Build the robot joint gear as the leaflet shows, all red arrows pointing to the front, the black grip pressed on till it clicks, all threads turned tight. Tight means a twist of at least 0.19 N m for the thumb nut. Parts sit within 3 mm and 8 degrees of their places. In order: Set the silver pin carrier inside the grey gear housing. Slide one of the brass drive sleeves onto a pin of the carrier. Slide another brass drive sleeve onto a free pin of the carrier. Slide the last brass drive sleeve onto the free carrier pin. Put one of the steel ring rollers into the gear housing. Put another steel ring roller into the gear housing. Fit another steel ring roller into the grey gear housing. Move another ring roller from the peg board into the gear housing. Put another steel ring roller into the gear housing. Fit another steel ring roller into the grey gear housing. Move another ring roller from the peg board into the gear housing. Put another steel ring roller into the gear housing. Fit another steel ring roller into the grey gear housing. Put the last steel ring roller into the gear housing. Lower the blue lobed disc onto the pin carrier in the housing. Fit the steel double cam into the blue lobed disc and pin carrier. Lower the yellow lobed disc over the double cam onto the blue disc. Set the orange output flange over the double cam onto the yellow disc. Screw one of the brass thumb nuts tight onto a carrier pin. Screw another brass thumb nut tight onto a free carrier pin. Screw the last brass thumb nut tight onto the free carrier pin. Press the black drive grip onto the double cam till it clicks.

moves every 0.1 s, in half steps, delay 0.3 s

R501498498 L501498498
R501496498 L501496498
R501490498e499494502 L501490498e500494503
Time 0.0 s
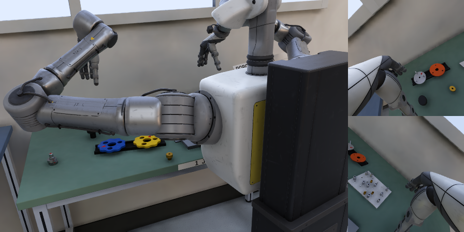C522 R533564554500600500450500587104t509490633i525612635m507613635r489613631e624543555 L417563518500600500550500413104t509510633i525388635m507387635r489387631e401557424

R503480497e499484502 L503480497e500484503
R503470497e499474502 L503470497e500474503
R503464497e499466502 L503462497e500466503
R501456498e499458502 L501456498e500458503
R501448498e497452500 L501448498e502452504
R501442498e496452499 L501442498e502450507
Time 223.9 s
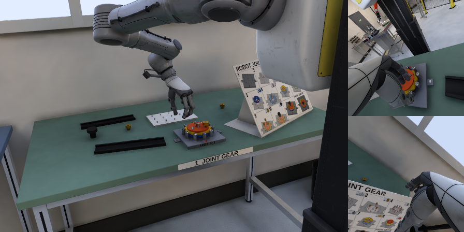C522 R623538565500600500465500594104t509490633i525612635m507613635r489613631e711487503 L497602516500600499417500556035t514475634i526424635m506424635r489457571e453511463

L407506525502418501500e472498456
L409504526502418501500e476496458
L411504527502418501500e480494463
L412506525502418501500e484492472
L410506524502418501500e487490479
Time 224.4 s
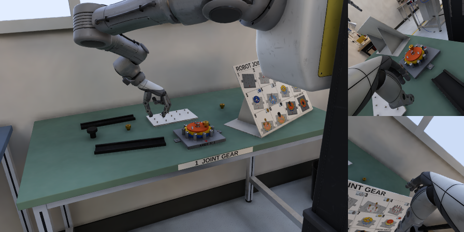C522 R623538565500600500465500594104t509490633i525612635m507613635r489613631e712487503 L473604523500600499401500484035t514475634i526424635m506424635r489457571e443510449

L409508526502420501500e493486489
L416512525503424502500
L438522519503442502500
L463528511502462501500
L486522504501482503500
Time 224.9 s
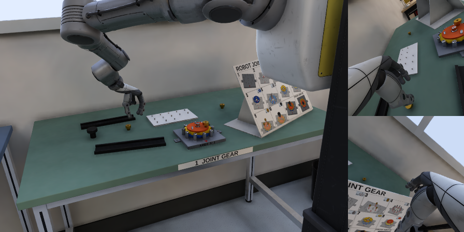C522 R623538565500600500465500594104t509490633i525612635m507613635r489613631e711487503 L449606531501600499438500421035t514475634i526424635m506424635r489457571e439507441

L497508501
hold
hold
hold
hold
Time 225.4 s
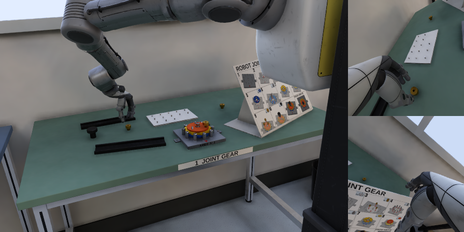C522 R623538565500600500465500594104t509490633i525612635m507613635r489613631e711487503 L441611533500600500459500409035t514475634i526424635m506424635r489457571e439506443

L504514498t501496500i500503500m500503500
L504528498t501495500i500504500m500504500
L504540498t501495500i500504500m500504500
L503538499t501495500i500504500m500504500
L501528498t501496500i500504500m500504500
L501514498t501496500i500505500m500504500
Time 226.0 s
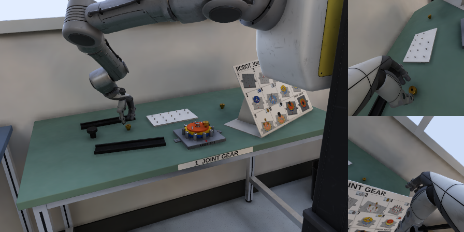C522 R623538565500600500465500594104t509490633i525612635m507613635r489613631e711487503 L442614533500600500459500409029t515472634i526426635m506426635r489457571e440509443

Lt501496500i500505500m500504500
Lt500501500i500505500m500499500
Lt501493498i499502499m500502499r500500499
Lt501485495i498505498m500506497r500500497
L501496498t501484495m500506498
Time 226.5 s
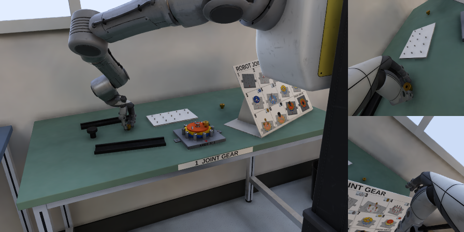C522 R623538565500600500465500594104t509490633i525612635m507613635r489613631e711487503 L442620533500600500459500409018t516467635i526432636m506432635r489457571e442515444

L501490498t501487496r500500497
L501476498t501487496i499507498m500506498r500500497e499482506
L501462498t501487497m500507498r500500497e495470504
L501444498t501487496r500500497e491458499
L502434497t501486496m500507497r500499497e490450494
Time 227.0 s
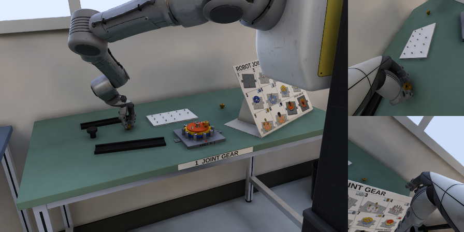C522 R623538565500600500465500594104t509490633i525612635m507613635r489613631e711487503 L442620533500600500459500409016t516464634i525433635m506432635r489457568e441514444

L501436498t501485495i499508497r500499497e492452493
L501450498t501485495m500508496r500499497e496466495
L502472497t501484495m500508497r500499498
Lt501484495r500499498
L501498498t501483494r500498499
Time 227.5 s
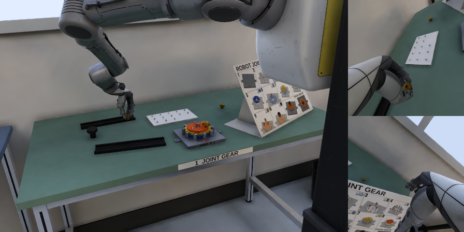C522 R623538565500600500465500594104t509490633i525612635m507613635r489613631e711487503 L442607533500600500459500409016t516464634i526433635m507432635r489456563e439502443

Lt501483495
Lt501483494i498508498m500509497
Lt501483494e498522492
Lt501482494m499509496e494542478
Lt501483494i498509497m499510496e494556471
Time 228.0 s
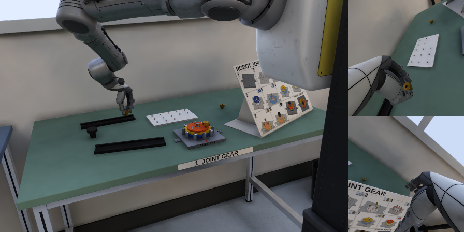C522 R623538565500600500465500594104t509490633i525612635m507613635r489613631e711487503 L442603533500600500459500409015t516464634i526433635m507432635r489454561e438499442

Lt501483494e496558470
Lt501483494e500562472
Lt500483494i499509497m500509496e504566472
Lt500483494e509566477
L504498498t500483494e512566479
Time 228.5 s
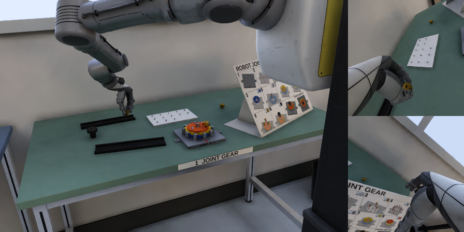C522 R623538565500600500465500594104t509490633i525612635m507613635r489613631e711487503 L442603533500600500459500409015t516464634i525433635m506432635r489453561e437508436

Lt500483494e516570484
Lt500483494e521574487
Lt500482494e527574493
Lt500482494e530568496
L499498497t500483494
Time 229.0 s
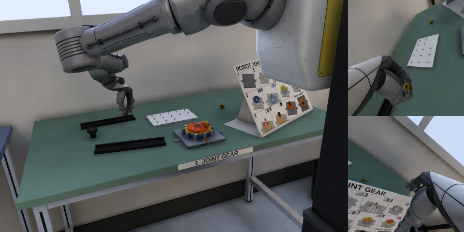C522 R623538565500600500465500594104t509490633i525612635m507613635r489613631e711487503 L442603533500600500459500409015t516464634i526433635m506432635r489453561e438525428

Lt500483494e510518506
Lt500483494
Lt500483494
L501498498t500483494
L512498495t500483494
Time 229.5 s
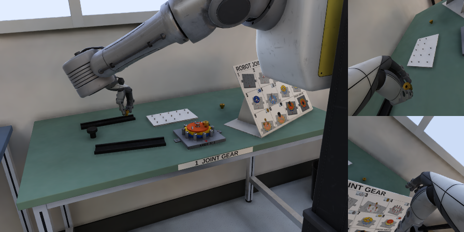C522 R623538565500600500465500594104t509490633i525612635m507613635r489613631e711487503 L441603533500600500459500409015t516464634i526433635m506432635r489453561e443537426

L538498490500496500500t500483494
L568496482500492500500t500483494
L600496475503490499500t500483494
L619498470503484499500t500483494
L629500469500474500500t500483494
